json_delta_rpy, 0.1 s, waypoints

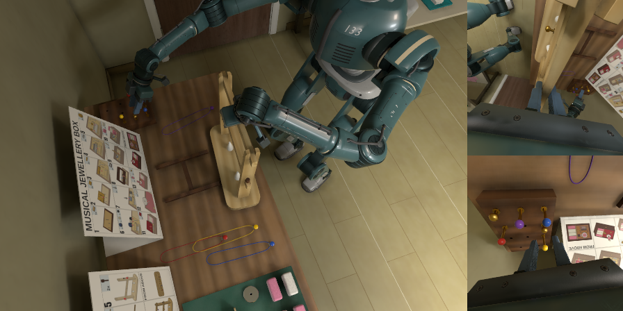R 705 -330 102, 50 -1 -87, 5 100 1, 29. L 509 52 328, -11 -42 -90, 95 -32 3, 14. Base. Camera 796 449 1097, -24 -36 -90, -81 58 -2

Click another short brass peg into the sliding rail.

{"right": {"position": {"x": 0.3, "y": 0.5, "z": -2.0}, "rotation": {"roll": -1.0, "pitch": -0.5, "yaw": 0.5}}, "left": {"position": {"x": 0.8, "y": 1.4, "z": -15.9}, "rotation": {"roll": 1.1, "pitch": 0.9, "yaw": 1.2}, "grip": 0.00}, "base": {"forward": -0.2, "left": -0.4, "turn_left": 0.0}}
